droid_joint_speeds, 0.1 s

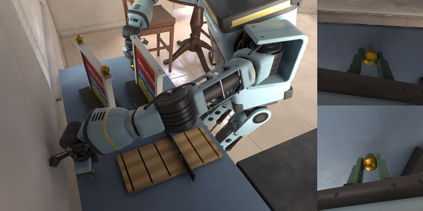R joints 115 43 -123 101 -92 59 14, 474 -247 39, 0 1 -100, -69 72 1, 28. L joints 103 34 -111 44 104 -69 18, 623 408 38, 0 1 -100, 16 -99 -1, 28. Torso joints 458. Base. Camera 407 818 761, -5 -71 -70, -100 7 0

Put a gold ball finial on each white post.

[0.49, 0.02, 0.02, 0.23, 0.38, 0.35, -0.24, 1.00, 0.55, 0.23, -0.52, 0.81, 0.22, 0.07, 0.29, 1.00, 0.002, 0.000, 0.000, 0.00]
